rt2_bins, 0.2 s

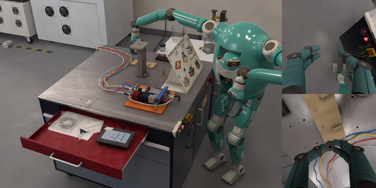R 275 -786 887, 2 0 -100, 99 13 2, 16, tips 0 -16 144, 12 17 146, -12 17 146. L 456 273 944, 37 1 -93, 0 -100 -1, 47, tips 0 33 146, 12 -32 146, -12 -31 146. Base. Camera 1721 1118 2002, -52 -67 -54, -78 63 -3

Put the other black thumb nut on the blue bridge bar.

0 127 129 160 128 128 157 252 128 128 128 128 128 128 128 128 128 128 128 128 128 128 128 159 128 128 128 128 128 128 128 128 128 128 128 128
